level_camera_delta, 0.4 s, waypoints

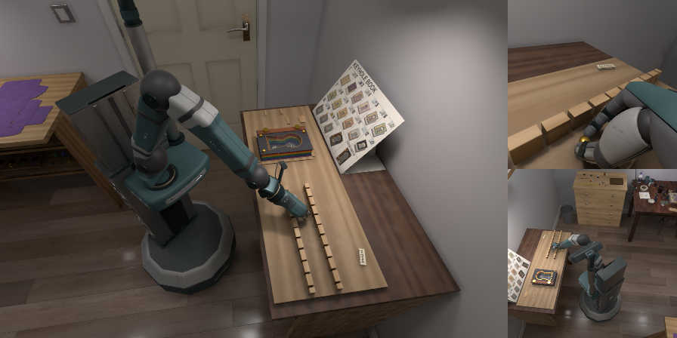R 162 778 449, 41 86 31, 60 0 -80, 1, tips 16 35 124, 16 60 125, 7 44 70. Base. Camera 811, -1 77 63, 100 2 0

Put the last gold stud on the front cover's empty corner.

R486500603496475505499t500501500i500497499m500500500 B500500500
